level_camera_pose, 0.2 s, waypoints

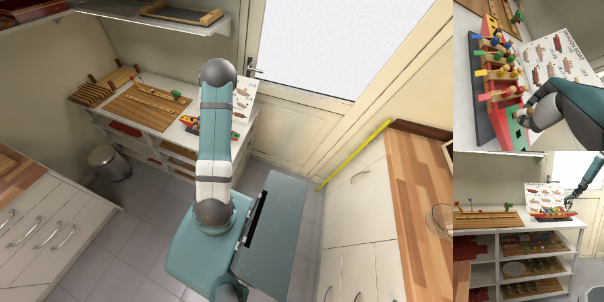R -8 744 700, 18 98 2, -17 1 98, 7, tips 15 31 124, 15 60 126, 6 45 63. Base. Head -65 55. Camera 1670, 0 82 57, 100 0 0
R498686425518598502483501598007t500500500i500500500m500500500 B500500500 E500500

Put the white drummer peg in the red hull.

R498688425517599502483501599000t500507498i501492498
